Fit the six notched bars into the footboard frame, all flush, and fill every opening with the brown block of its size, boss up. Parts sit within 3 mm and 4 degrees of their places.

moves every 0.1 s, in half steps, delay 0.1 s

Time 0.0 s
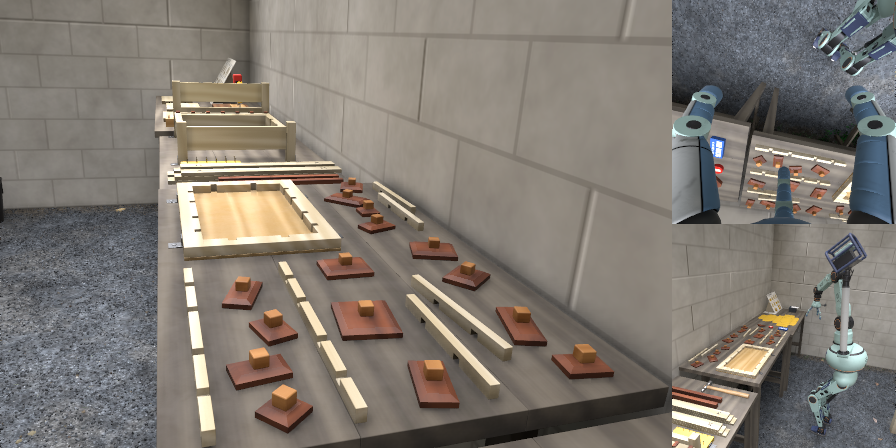C520 R405540348500600500495500600142t500418647i571541647m429541647e346436397

hold
B502501501
B506505503
B511509505
B517514507
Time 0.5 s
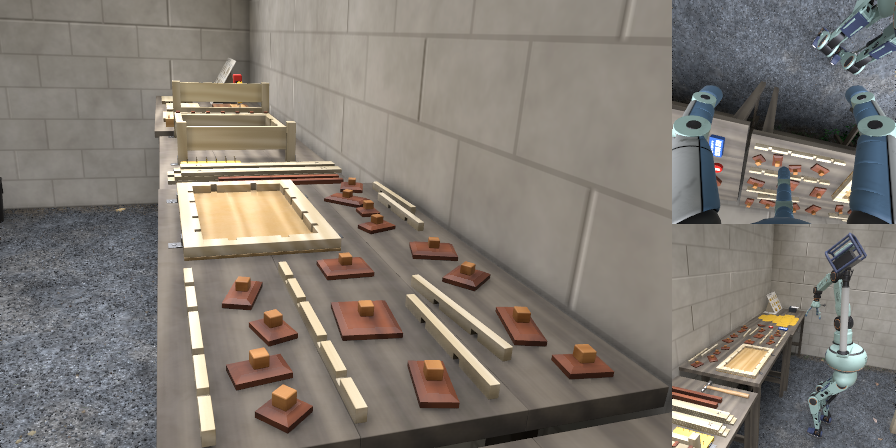C520 R406540349500600501495499600142t500418647i571541647m429541647e347436398

B523519510
B528523512
B532527515
B536530516
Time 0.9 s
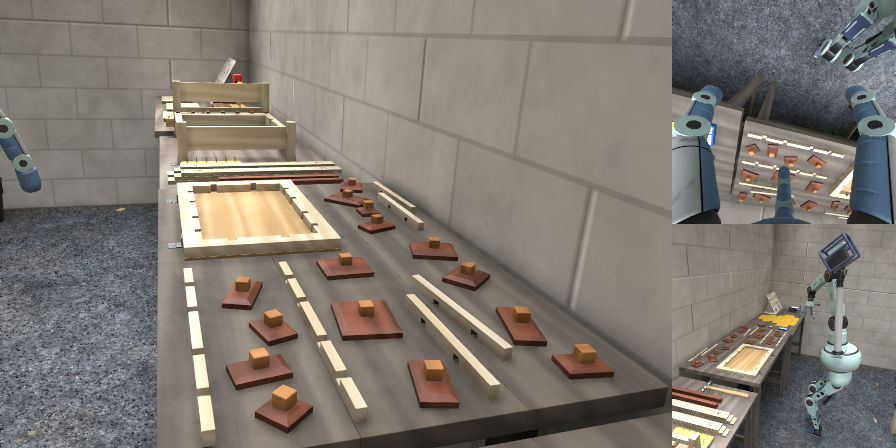C520 R418540361500600500492500600142t500418647i571541647m429541647e356436407

B539533518
B542535519
B544536520
B545537520
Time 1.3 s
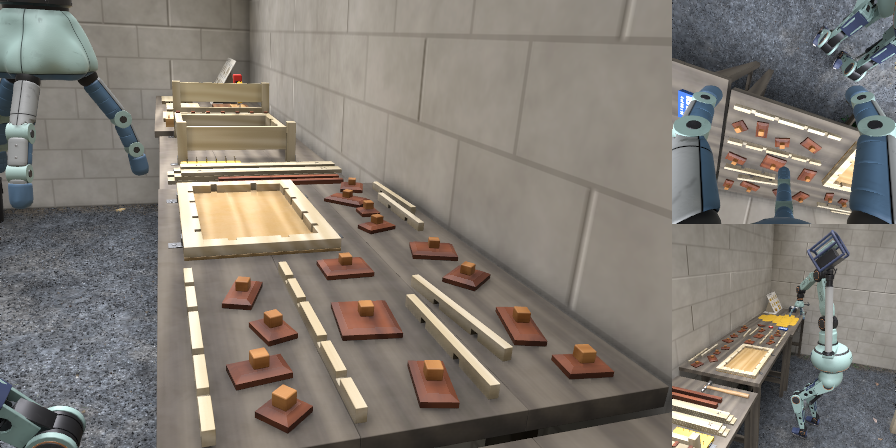C520 R438540382500600500486500599142t500418647i571541647m429541647e373436424

B545538520
B546539521
B545538521
B543536520
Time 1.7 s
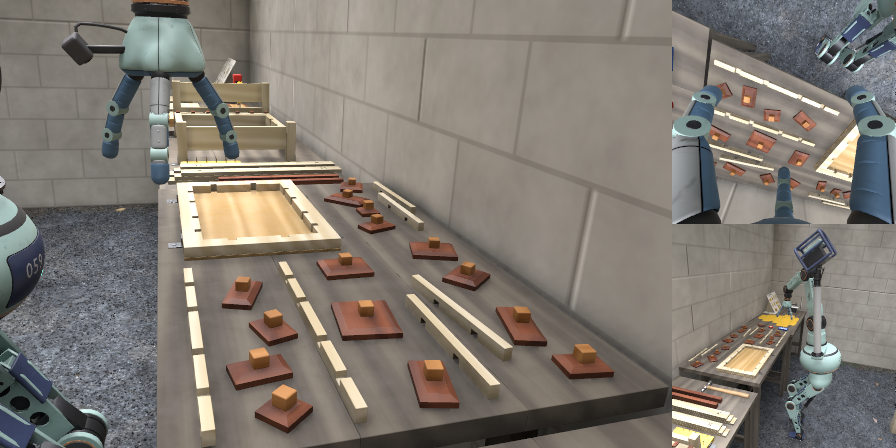C520 R458540407500600500480500598142t500418647i571541647m429541647e391436444

B541534518
B538532517
B534529515
B530525514
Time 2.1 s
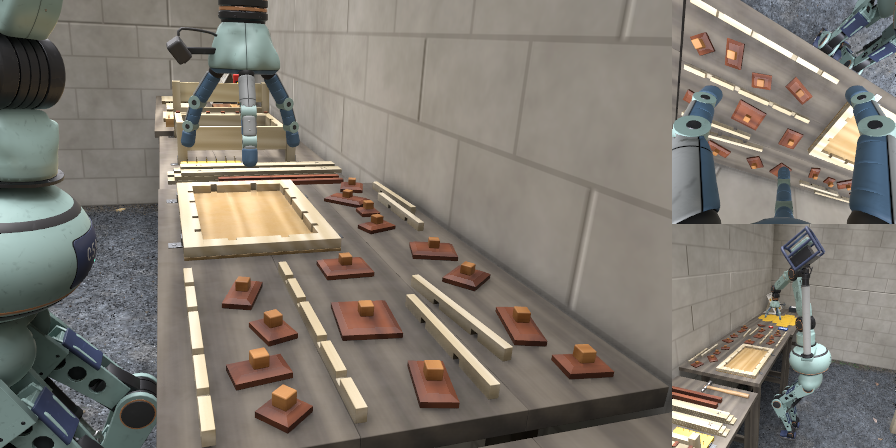C520 R475540430500600500475500597142t500418647i571541647m429541647e406436464

B526521512
B521517510
B516513507
B510508504
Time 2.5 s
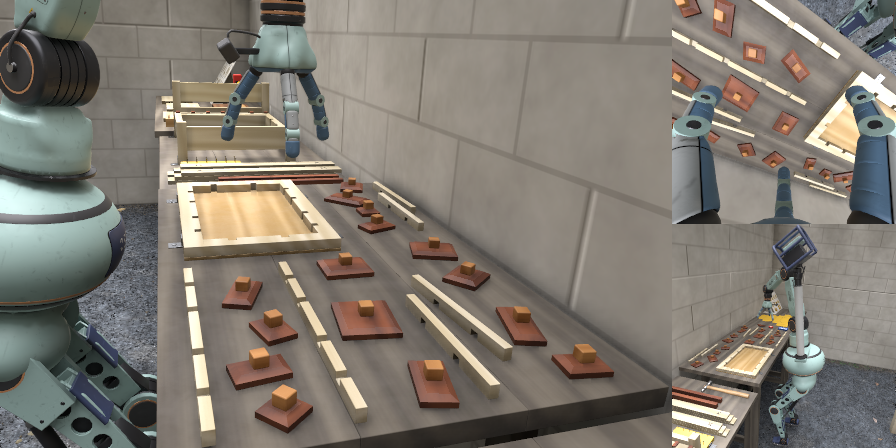C520 R485540445500600500471500596142t500418647i571541647m429541647e415436477

hold
hold
hold
hold
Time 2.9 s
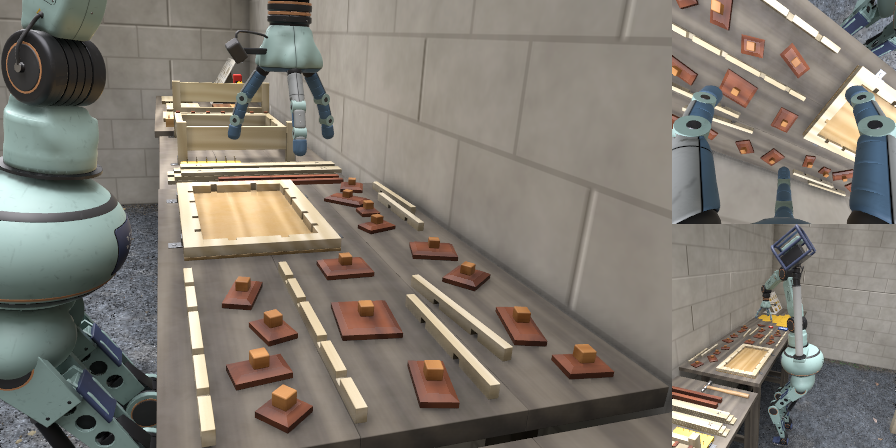C520 R486540446500600500471500596142t500418647i571541647m429541647e417436480

hold
hold
hold
R506500489500510500500t500504500i496498500m504498500
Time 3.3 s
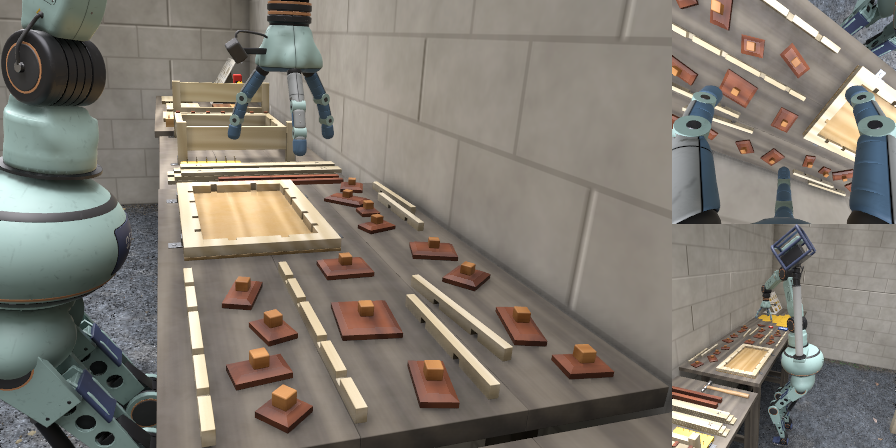C520 R486540447500600500471500596142t500418647i571541647m429541647e417436480

R512500477500520500500t500512500i490494500m510494500
R515500471500526500500i490494500m510494500
R515500471500526500500t500509499i491495499m509495499
R515500471500526500500t500506500i491495500m509495500
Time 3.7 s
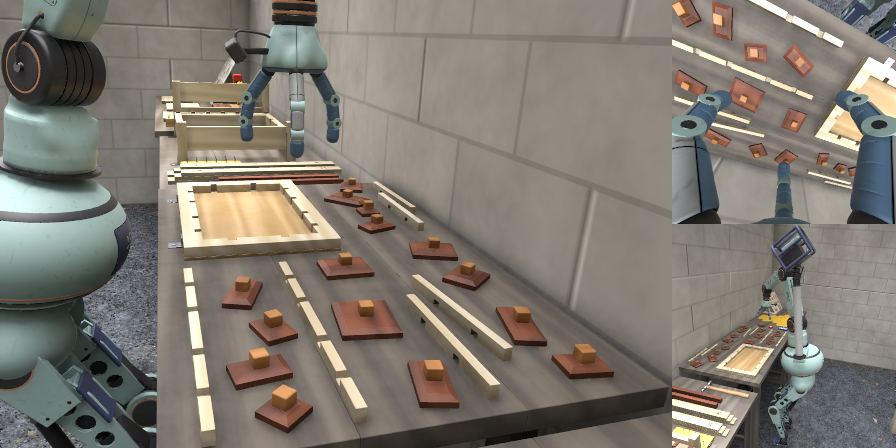C520 R488540442500600501486499599124t500430647i560535647m440535647e419437478

R515500471500526500500t500506500i490495500m510495500
R515500471500526500500t500506500i490494500m510494500
R515502471500526500500t500507500i490494500m510494500
R515504471500526500500t500507500i490494500m510494500
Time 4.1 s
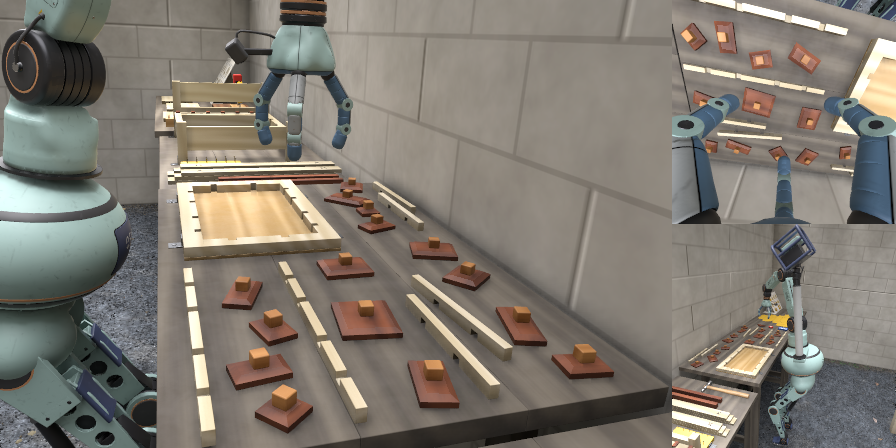C520 R492540436500600501505499600101t500438647i549528647m451528647e423439475

R513508473498526500500t500508500i490494500m510494500
R513512475498526498500t500508500i490494500m510494500
R512518477500526498500t500509500i490494500m510494500
R510522480500526500500t500509500i489494500m511494500
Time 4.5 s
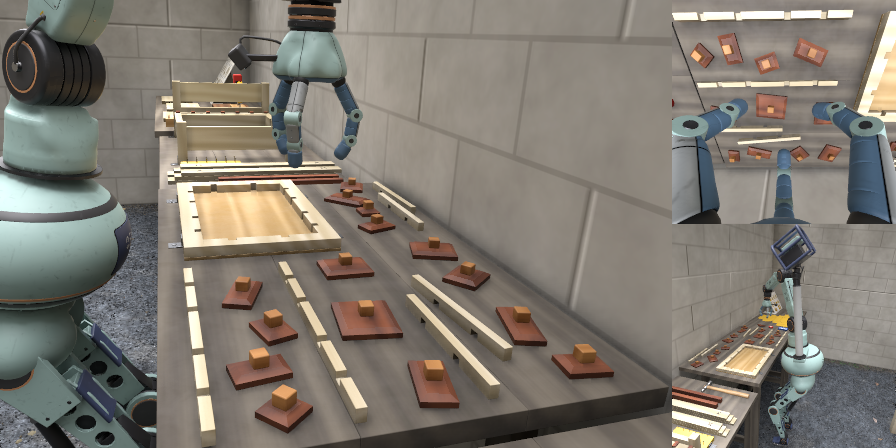C520 R495542430500600500525500597076t500448647i537521647m463521647e427441471

R509526482500526500500t500511500i489494500m511494500
R507528486500526500500t500512500i490494500m510494500
R506530489500526500500t500512500i495497500m505497500
R506530491500526500500t500512500i496498500m504498500
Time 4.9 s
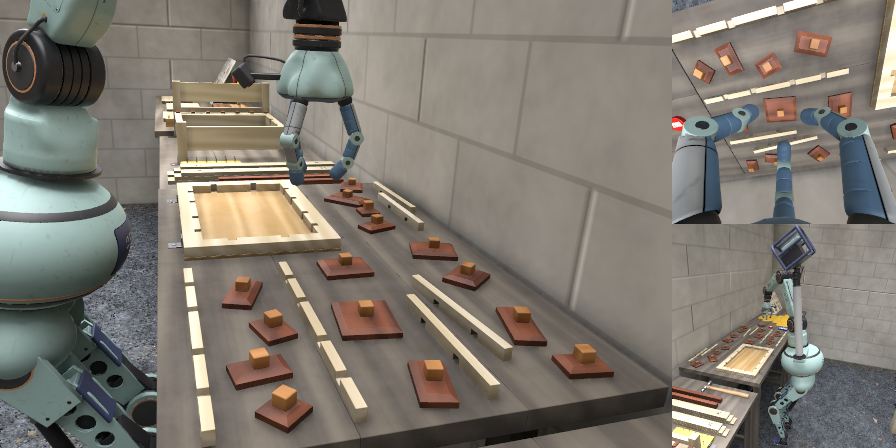C520 R496548426500600501543499590048t500461647i525514647m475514647e431444468

R504530491500526500500t500506500
R502530491500526500500t500506498i490494496m510494496
R503532493498526500500t500505500i499499500m501499500
R503532495498526498500t500507498i493496497m507496497
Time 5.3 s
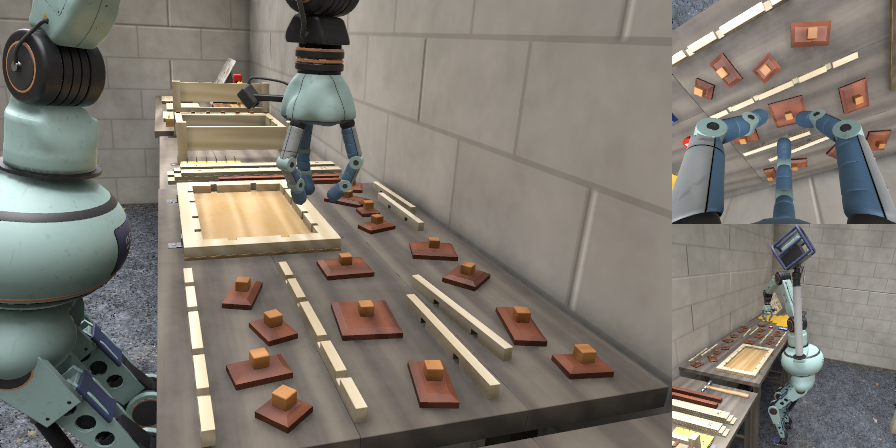C520 R497555424500600501561500580032t500471646i519511645m481511645e435447465

R503532495500526498500t500502501i504502502m496502502
R501532496500526500500i504502501m496502501
R503532495500526500500
R502532498500526500500
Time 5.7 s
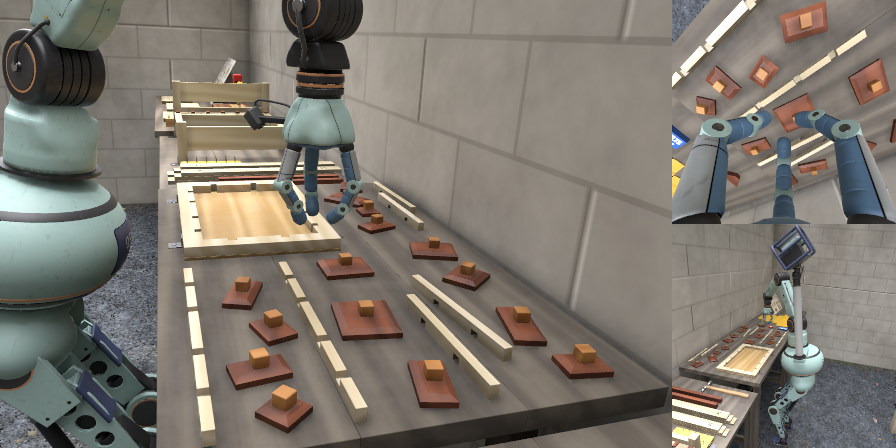C520 R498562423500600500575500566033t500475647i521512646m479512646e438449463

R502532498500526500500
R502532498500526500500
R502532498500526500500
R502530498500526500500
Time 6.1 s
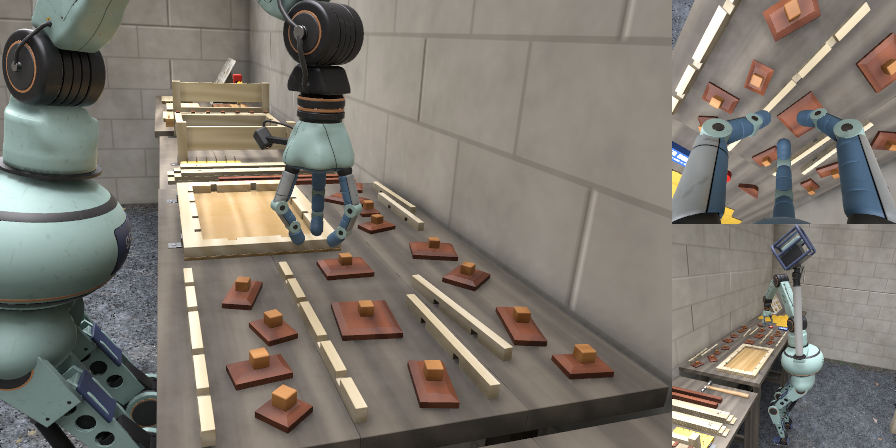C520 R498569423500600500587500550035t500474647i522513647m478513647e441452461

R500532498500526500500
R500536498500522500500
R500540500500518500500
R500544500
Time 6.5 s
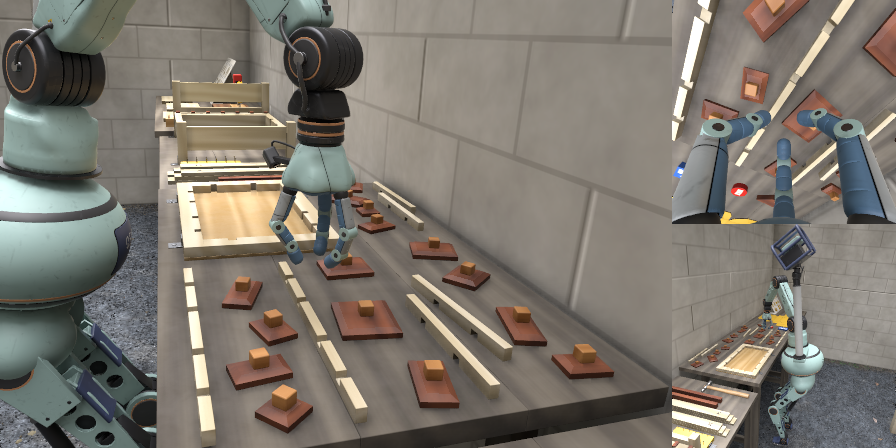C520 R498576422500600500594500533035t500474647i522513647m478513647e444456459

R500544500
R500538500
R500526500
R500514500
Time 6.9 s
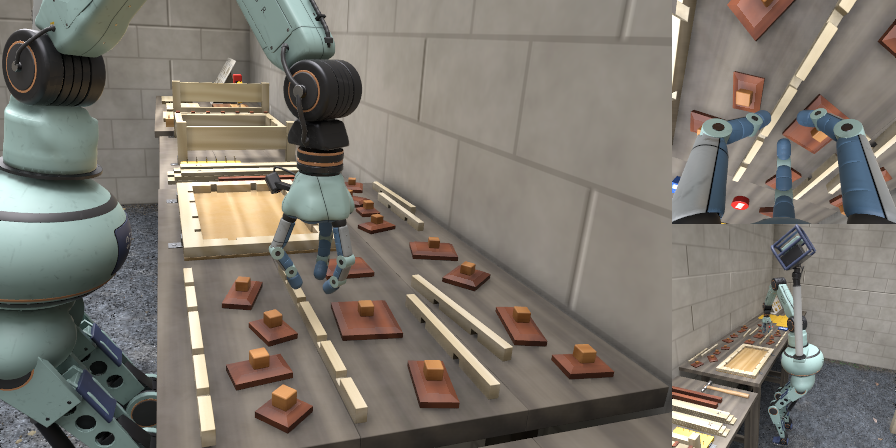C520 R498584422500600500595500531035t500474647i522513647m478513647e448460457

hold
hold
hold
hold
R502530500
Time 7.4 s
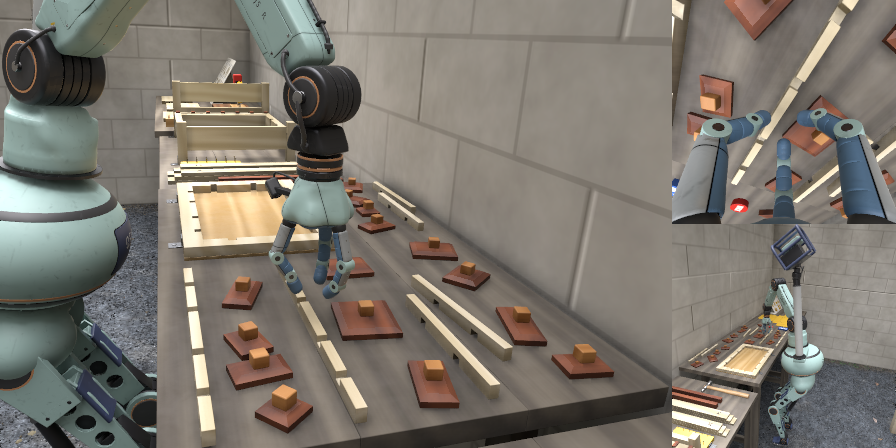C520 R498586422500600500595500531035t500474647i522513647m478513647e448461457

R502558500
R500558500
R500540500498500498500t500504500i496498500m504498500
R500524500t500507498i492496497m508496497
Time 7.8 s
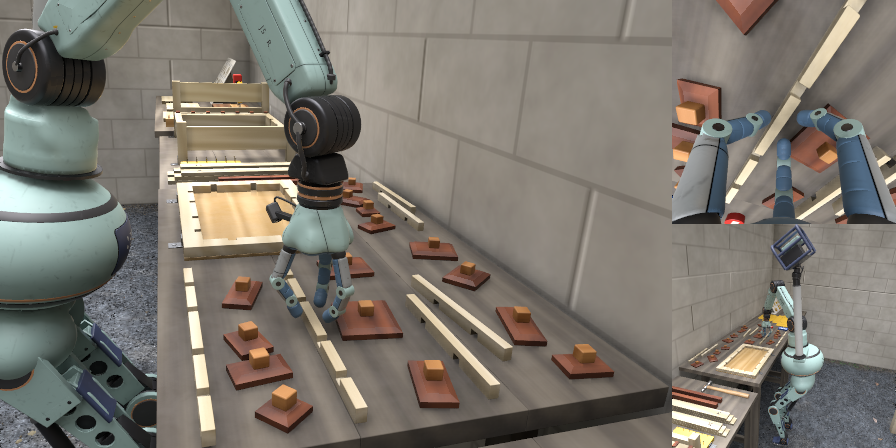C520 R499595422500600500595500531035t500474647i522513647m478513647e452466455

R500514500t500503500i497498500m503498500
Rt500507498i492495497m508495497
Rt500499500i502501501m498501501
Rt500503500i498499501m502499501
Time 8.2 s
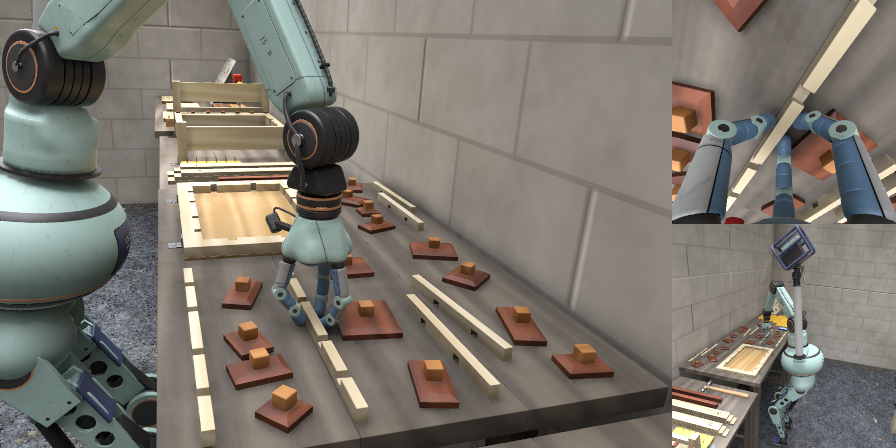C520 R499599422500600499595500531020t500481646i515509645m485509645e454468454

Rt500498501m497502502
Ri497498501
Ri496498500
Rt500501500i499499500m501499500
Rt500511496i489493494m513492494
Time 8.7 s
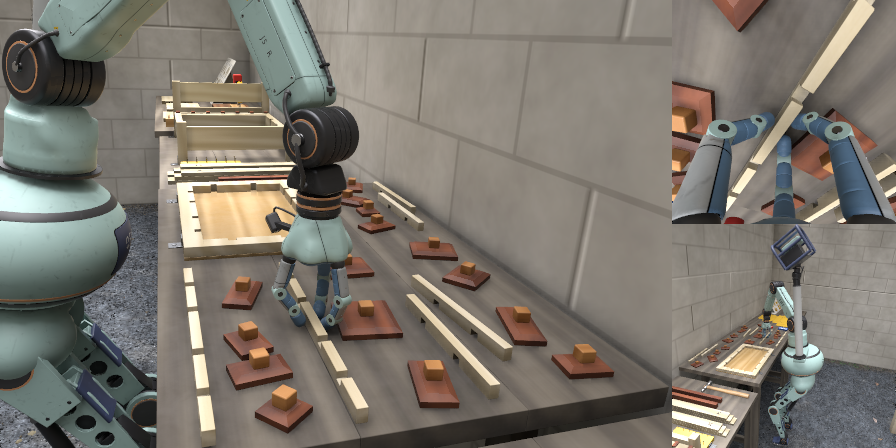C520 R499599422500600499595500531023t500479647i514508647m482510647e454468454

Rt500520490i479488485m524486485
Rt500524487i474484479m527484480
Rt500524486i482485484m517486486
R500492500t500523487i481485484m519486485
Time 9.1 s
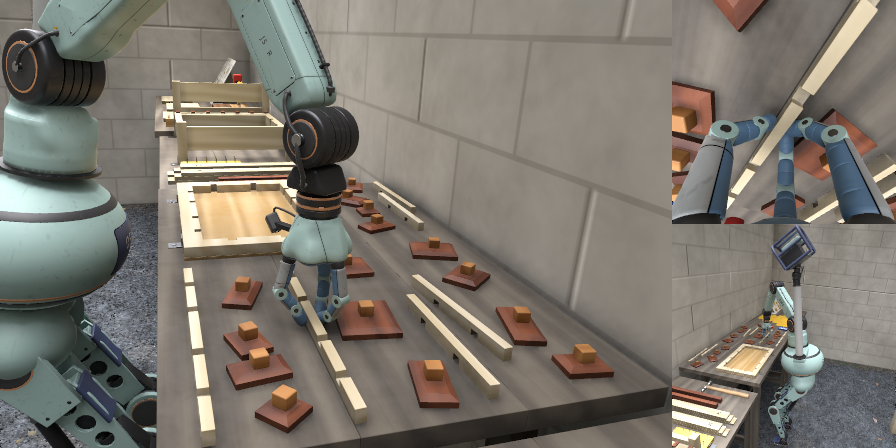C520 R499599422500600499595500531008t500482646i505507643m493507642e454468454

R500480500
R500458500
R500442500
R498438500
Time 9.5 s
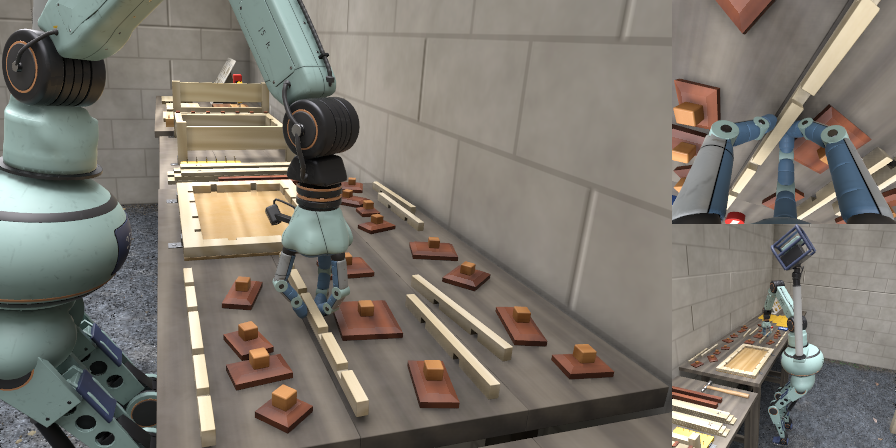C520 R499594422500600499595500531007t500483645i505507642m494507642e452465455

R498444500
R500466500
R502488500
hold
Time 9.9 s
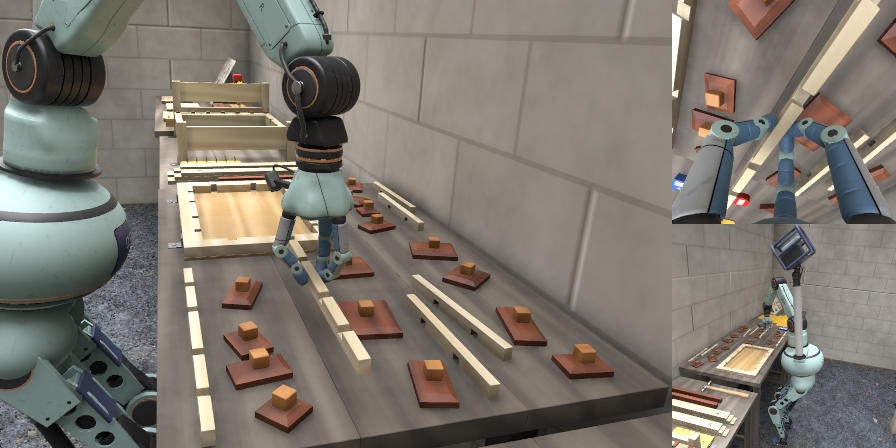C520 R498583422501600499595500531007t500483645i505507642m494507642e447459458

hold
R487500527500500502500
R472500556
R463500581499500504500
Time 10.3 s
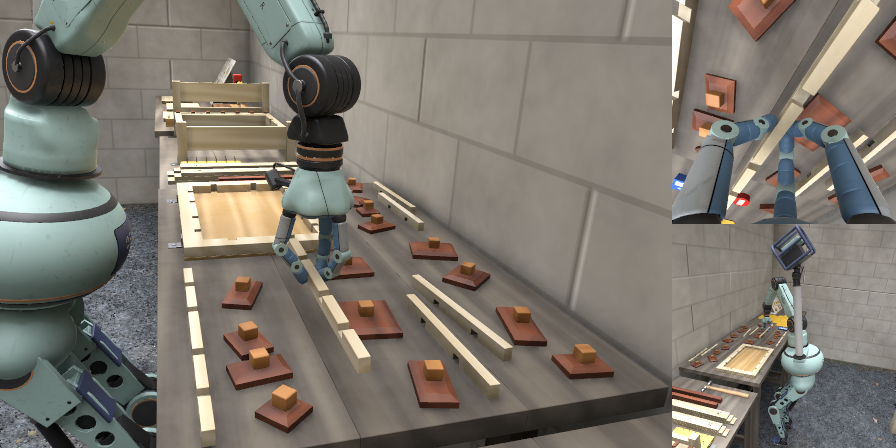C520 R498583424500600500595500531007t500483645i505507642m494507642e447458459

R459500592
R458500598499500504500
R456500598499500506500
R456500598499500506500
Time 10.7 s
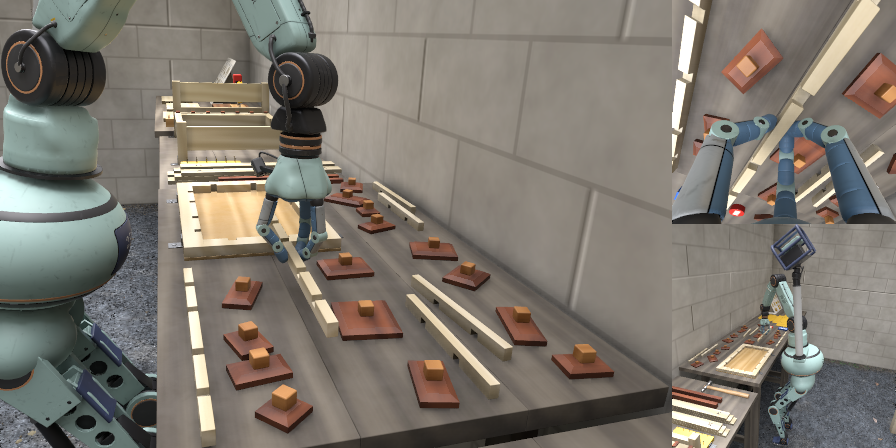C520 R489583443497600498595503531007t500483645i505507642m494507642e443452469

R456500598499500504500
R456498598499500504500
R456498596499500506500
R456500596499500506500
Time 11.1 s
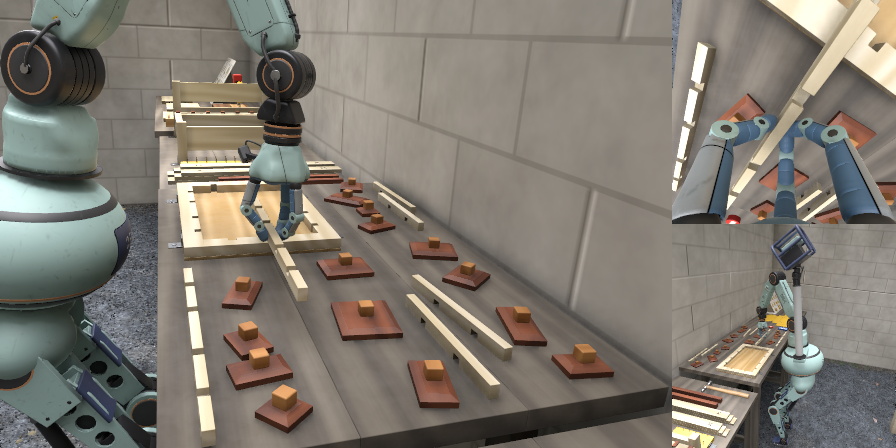C520 R479583464494600496595507531007t500483645i505507642m494507642e438447480

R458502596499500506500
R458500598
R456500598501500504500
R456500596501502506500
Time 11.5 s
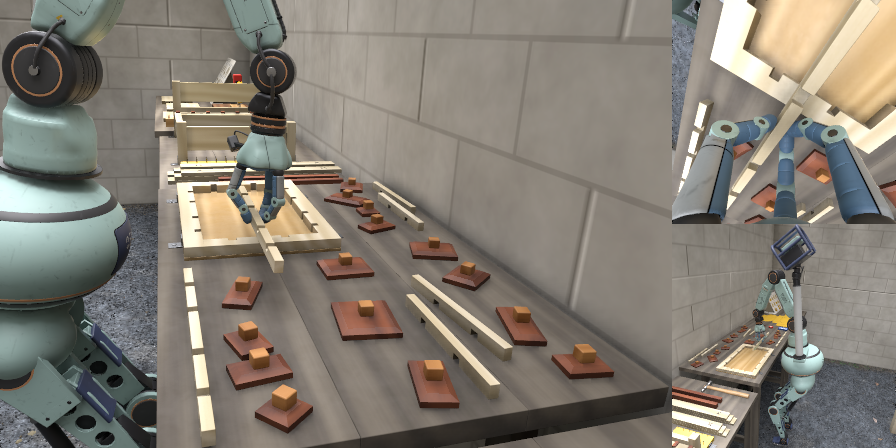C520 R468583485490599495595511531007t500483645i505507642m494507642e434444490

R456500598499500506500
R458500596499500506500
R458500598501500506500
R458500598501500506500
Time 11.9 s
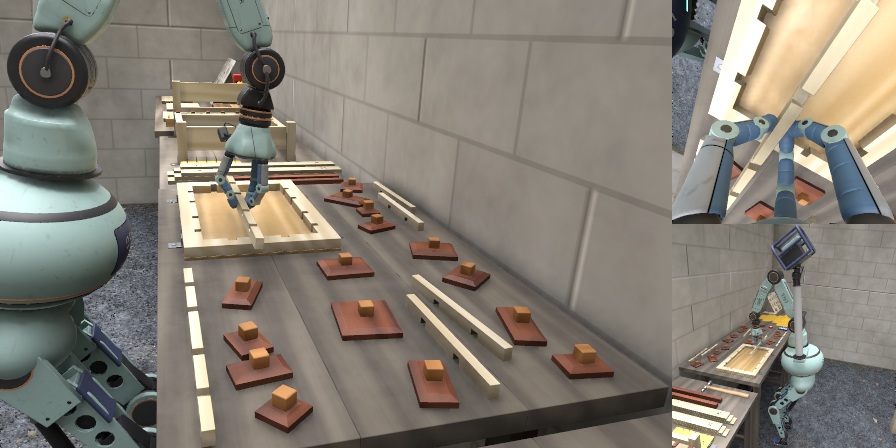C520 R458583506487599493594515530007t500483645i505507642m494507642e430443499

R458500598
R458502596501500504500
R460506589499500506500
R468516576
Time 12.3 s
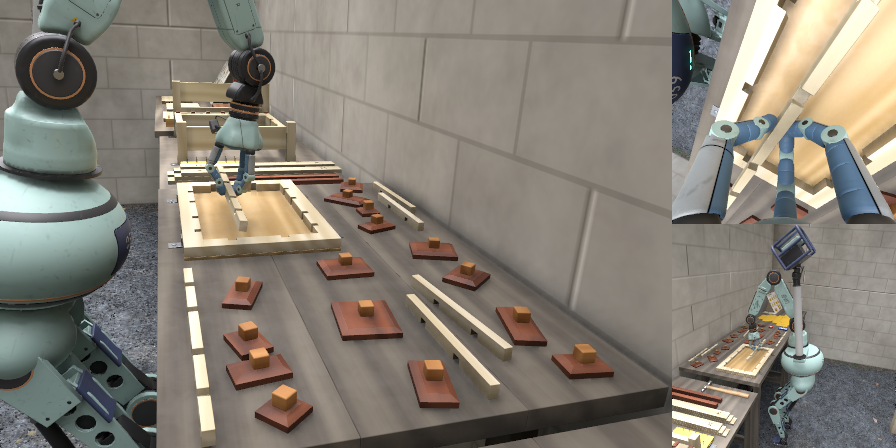C520 R450583524484599493594517530007t500483645i505507642m494507642e427443508

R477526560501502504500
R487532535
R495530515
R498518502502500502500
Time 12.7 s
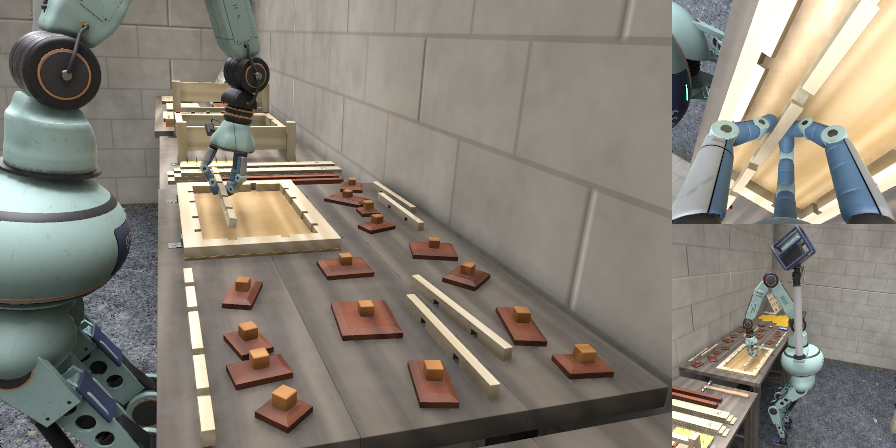C520 R442588539481598491593520529007t500483645i505507642m494507642e429447517

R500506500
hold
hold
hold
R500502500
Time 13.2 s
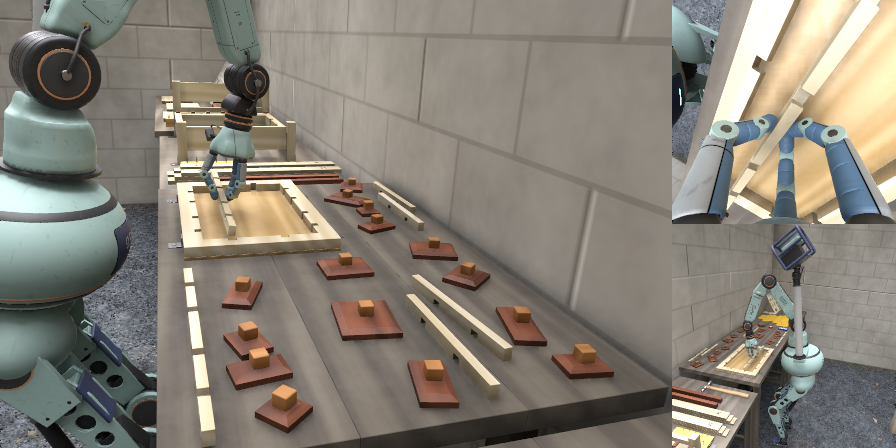C520 R442590540481598492593521530007t500483645i505507642m494507642e431449519

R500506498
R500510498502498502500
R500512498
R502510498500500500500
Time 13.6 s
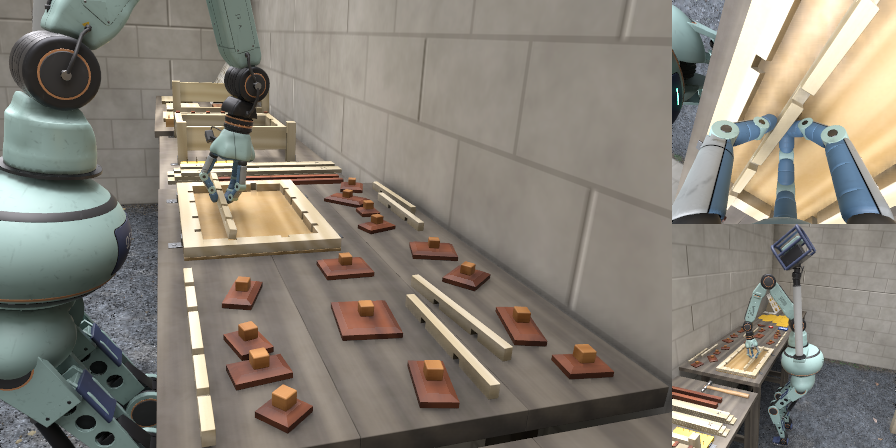C520 R442592539480598493593521531007t500483645i505507642m494507642e432450519

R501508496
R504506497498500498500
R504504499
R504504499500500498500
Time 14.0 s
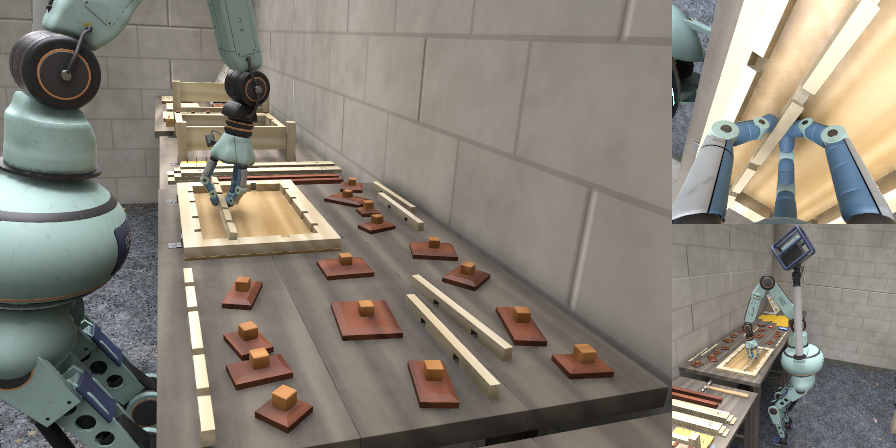C520 R443594539481598492593521530007t500483645i505507643m494507642e433451520

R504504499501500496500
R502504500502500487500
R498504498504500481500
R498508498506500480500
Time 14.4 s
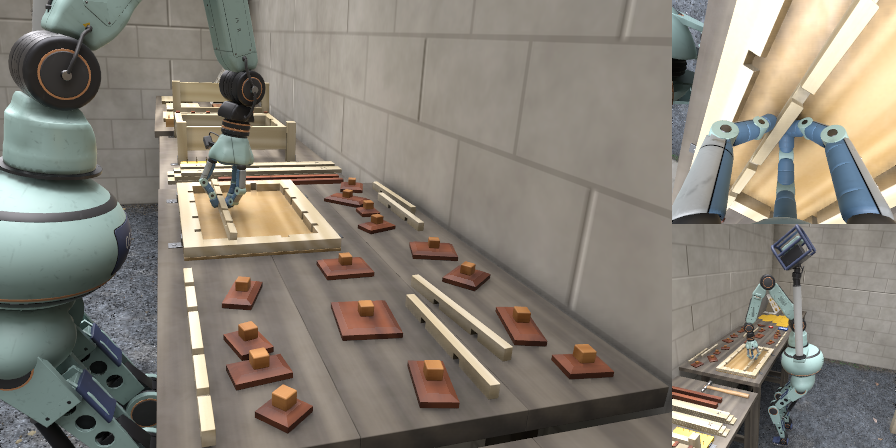C520 R443594539485599493594517530007t500483646i505507643m495507642e432451520

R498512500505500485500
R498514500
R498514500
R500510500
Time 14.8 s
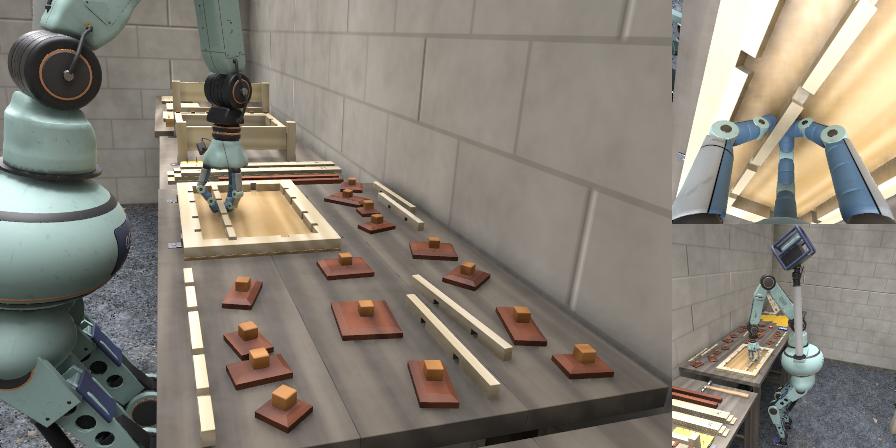C520 R442597539495600496595506530007t500483645i505507643m494507642e431450521

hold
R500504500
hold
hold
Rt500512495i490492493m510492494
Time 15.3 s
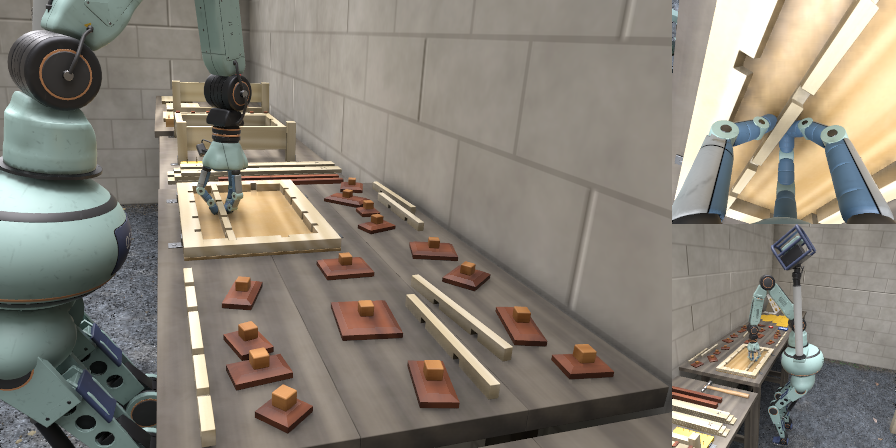C520 R442598539495600496595506530007t500483645i505507642m494507642e432451522

Rt500499500i499500500m501500500
Rt500498500i502501500m498501500
Rt500497500i502501500m498501500
hold
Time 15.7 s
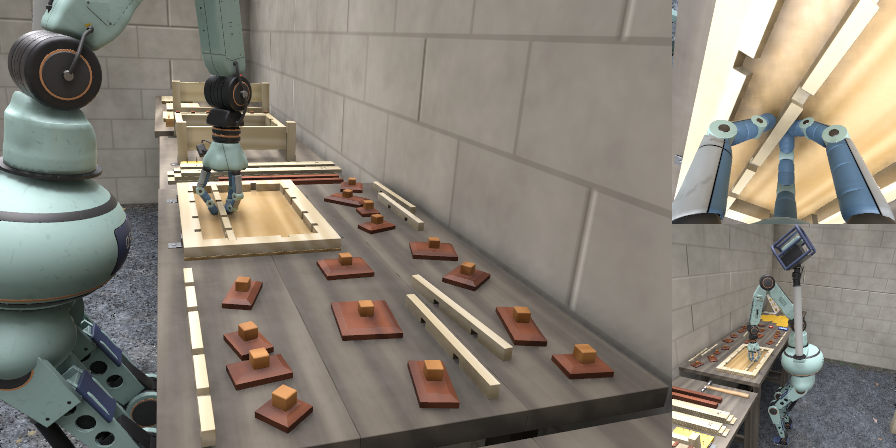C520 R442598539495600496595506530012t500481646i507508643m493508643e432451522

Rt500499500
R500494500t500492501i510504502m489505502
R500480500t500489501i514505503m484506503
R500458500t500494501i513504503m487504503
R500432500t500500501
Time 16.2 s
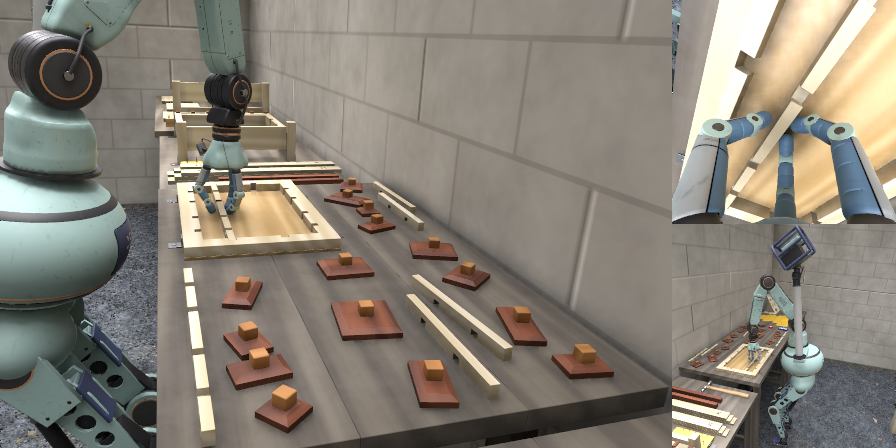C520 R442596539495600496595506531028t500473646i515511645m484512645e431450521

R500436500t500502500i504501501
R498466500
hold
Ri501500500
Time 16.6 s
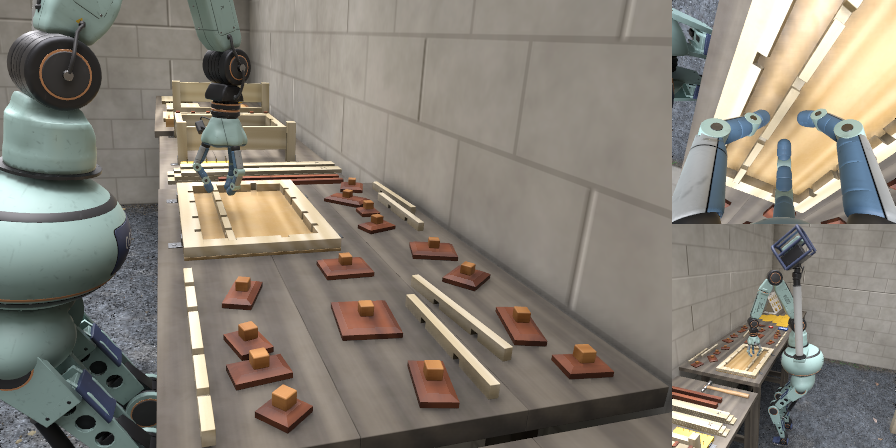C520 R442585539496600496595505530037t500473647i522513647m477513646e423443514

hold
B501501501
B505504505
B508507507
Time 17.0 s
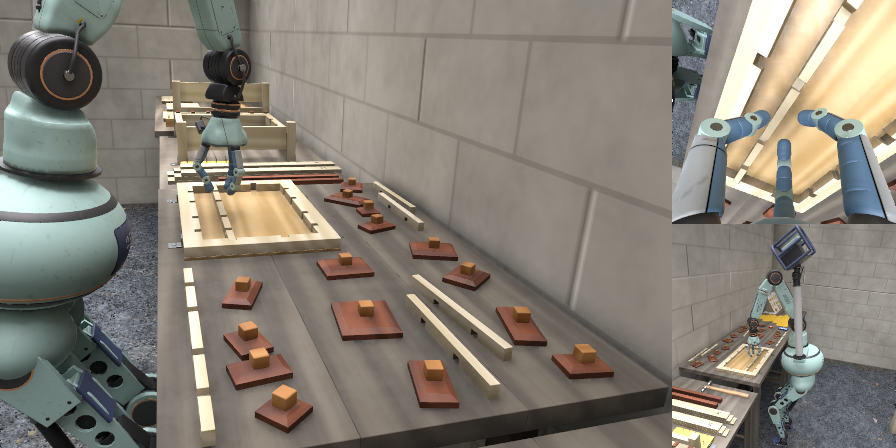C520 R442585539495600496595506531037t500473646i523513647m477513646e423443514

B506505505
hold
hold
R502498471t500501500i499499500m501499500 B500500500
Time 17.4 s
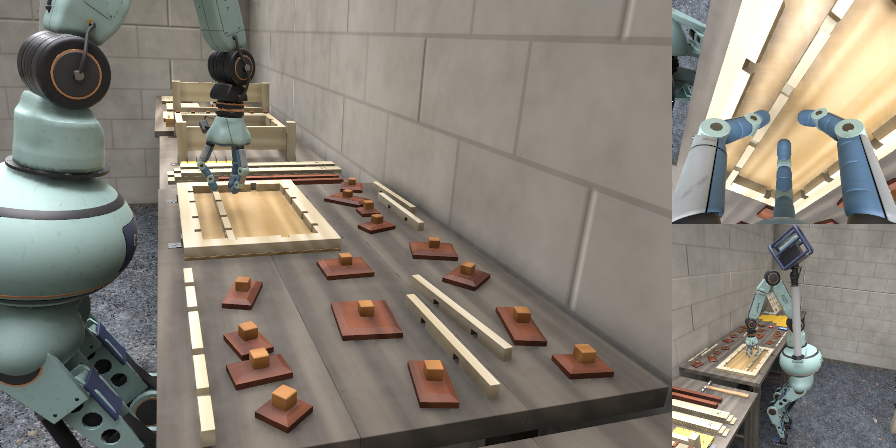C520 R443585543495600496595506532037t500473646i523513647m477513646e424443517

R514498448t500503499i496497499m504498499
R535500428t500500501i499500500m499500500
R550500415502500498500t500503499i495498498m504498498
R554500404t500500501i501501501m499500501
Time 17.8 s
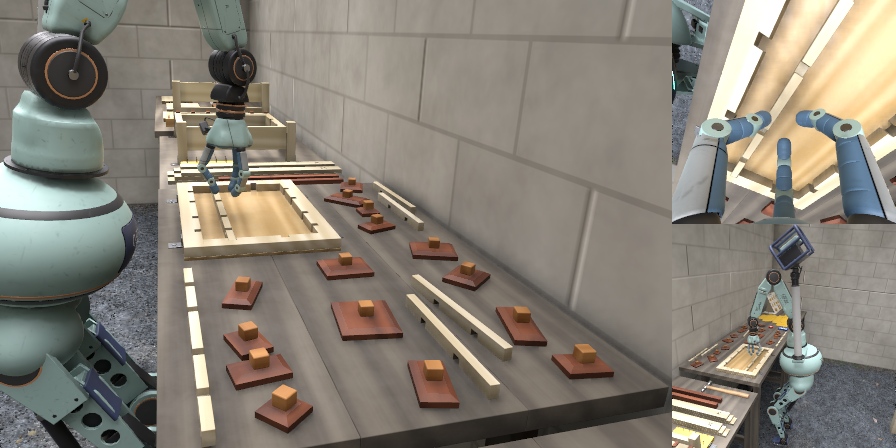C520 R447585533495600496595506532033t500475646i521512646m479512646e425442512

R552500400
R545500397t500499500m498501501
R536500393500502498500i501500500
R527500389
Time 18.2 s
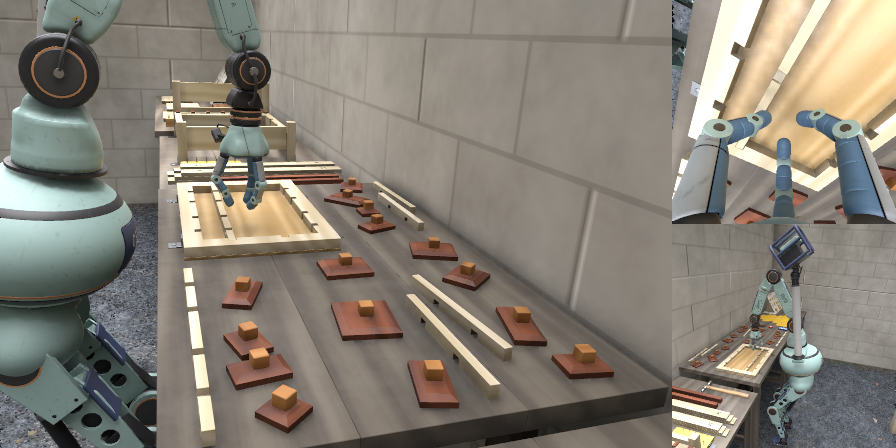C520 R458585512496600498595505532034t500475647i521513647m478512647e430441503

R519500388
R511500388
R502500385498500498500
R490500386500500498500
